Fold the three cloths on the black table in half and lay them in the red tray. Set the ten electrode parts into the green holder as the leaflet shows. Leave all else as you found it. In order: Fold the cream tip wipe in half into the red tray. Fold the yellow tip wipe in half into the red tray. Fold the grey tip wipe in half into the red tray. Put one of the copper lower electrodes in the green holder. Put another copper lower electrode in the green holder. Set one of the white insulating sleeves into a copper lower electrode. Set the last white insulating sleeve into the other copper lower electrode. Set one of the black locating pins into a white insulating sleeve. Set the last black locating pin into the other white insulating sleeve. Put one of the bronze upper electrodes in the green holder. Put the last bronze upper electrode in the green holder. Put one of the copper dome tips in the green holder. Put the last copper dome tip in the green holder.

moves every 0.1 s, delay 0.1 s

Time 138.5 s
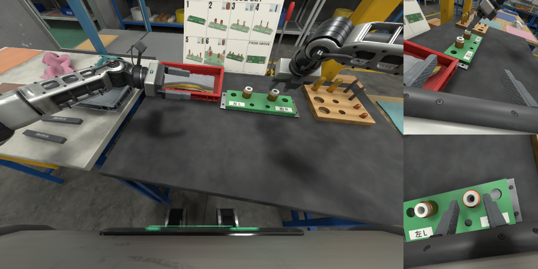C555 R572584355508588546599500483042e617527277 L492573347598521507507500400110e397553285 E500555

R539495500500500500497
R546493499
R544493499
R542494500
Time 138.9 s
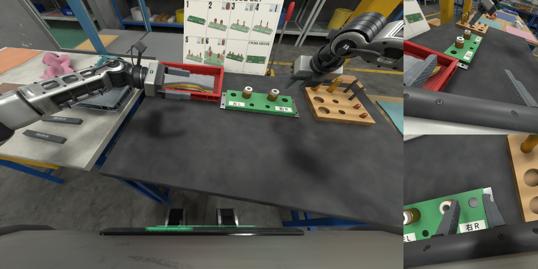C555 R588581355508588546599500483039e622528270 L492573347598521507507500400110e397553285 E500555

R542495500499500500496
R540496500
R539496500
R538497499
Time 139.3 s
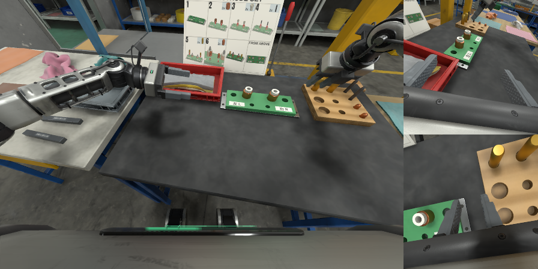C555 R606579355507589546599500483035e626529263 L492573347598521507507500400110e397553285 E500555

R537497499501500499497
R535497500e503499491
R535497500e502498494
R534497500e501498497
